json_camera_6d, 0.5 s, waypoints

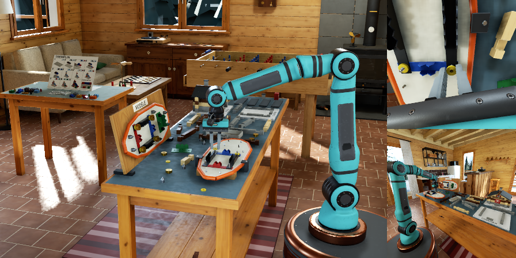R 96 76 2085, 0 96 28, -100 -3 8, 19. Base. Camera 735, 0 -96 -28
{"arm": {"position": [0.096, 0.076, 2.085], "rotation": [-0.086, 0.281, -0.956, -0.996, -0.026, 0.082], "gripper": 0.019}, "base": [0.000, 0.000, 0.000]}

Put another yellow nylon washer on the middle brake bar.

{"arm": {"position": [0.096, 0.090, 2.089], "rotation": [-0.073, 0.282, -0.957, -0.997, -0.021, 0.070], "gripper": 0.013}, "base": [0.000, 0.000, 0.000]}
